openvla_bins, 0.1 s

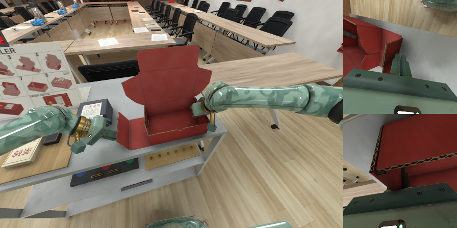R 128 3 550, -11 27 96, -97 18 -16, 9. L -206 96 461, 62 39 68, -74 57 34, 4. Base. Head -8 48. Camera 437, 0 -67 -75

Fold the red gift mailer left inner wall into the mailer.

128 128 128 128 128 128 16 131 122 123 130 131 125 17 128 128 128 128 128
